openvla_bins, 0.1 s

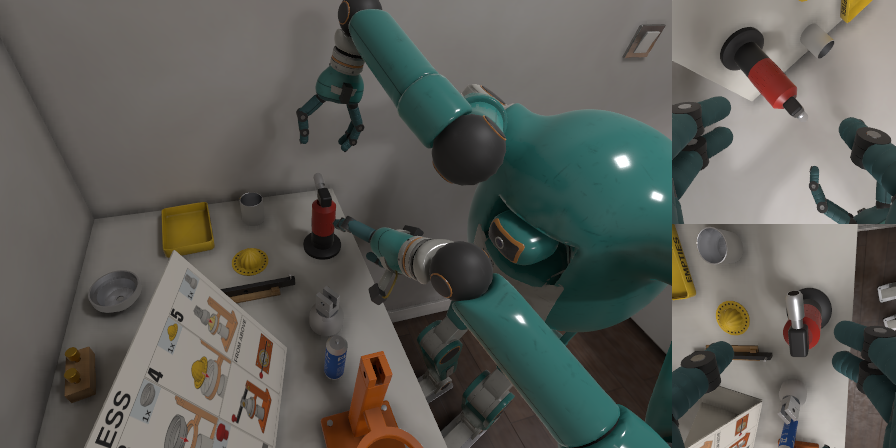R -22 -173 767, -26 72 64, 94 3 35, 68, tips 0 -44 145, 12 41 147, -12 41 147. L 41 26 658, -46 -13 88, -71 -54 -46, 73, tips 0 47 146, 12 -44 147, -12 -44 147. Camera 666, 6 -73 -68

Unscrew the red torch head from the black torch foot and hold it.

129 135 134 126 149 132 153 128 128 128 128 128 128 128 128 128 125 128 146 144 131 94 149 128 128 128 128 127 128 128 127 128
